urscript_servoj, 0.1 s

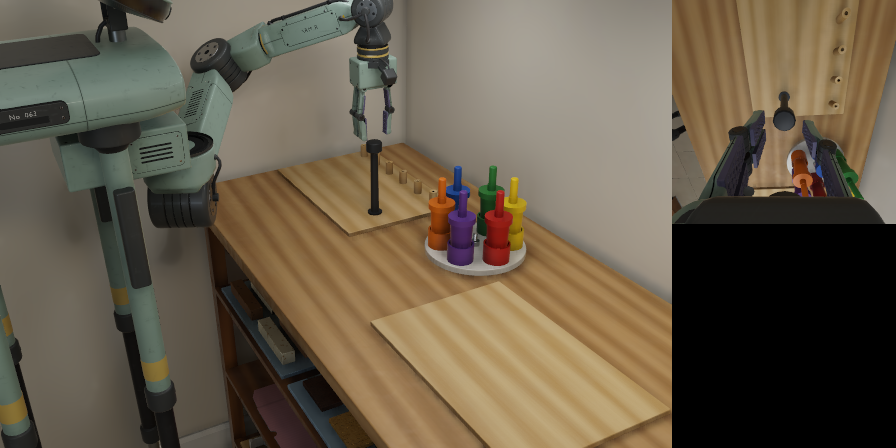R joints -63 113 65 100 -118 -109 -134, 653 54 208, 0 0 -100, 100 -5 0, 48. Torso joints 609. Base. Camera -53 -1269 747, 37 81 -45, 90 -43 -3
servoj([-1.1043, 1.9693, 1.1261, 1.7458, -2.0657, -1.9018, -2.3379])
rq_move(153)
set_torso([0.609])
set_base([0.000, 0.000, 0.0000])

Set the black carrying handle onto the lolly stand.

servoj([-1.1054, 1.9630, 1.1307, 1.7541, -2.0608, -1.8966, -2.3404])
set_base([0.000, 0.000, 0.0001])
